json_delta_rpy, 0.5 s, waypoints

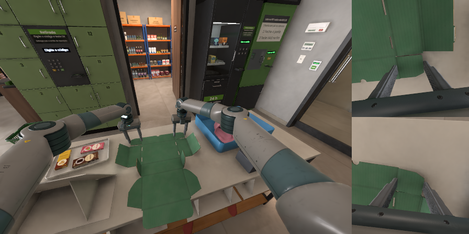R 792 -157 21, -1 7 -100, 4 -100 -7, 70. L 778 163 24, 1 -7 -100, -5 100 -7, 71. Base. Camera 146 -15 625, 81 -14 -56, -17 -99 0

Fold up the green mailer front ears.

{"right": {"position": {"x": -3.3, "y": 27.7, "z": 40.2}, "rotation": {"roll": 1.7, "pitch": 0.0, "yaw": 0.6}, "grip": 0.47}, "left": {"position": {"x": -0.7, "y": -28.1, "z": 40.7}, "rotation": {"roll": -1.6, "pitch": -0.1, "yaw": 0.0}, "grip": 0.47}, "base": {"forward": -0.1, "left": 0.0, "turn_left": 0.0}}
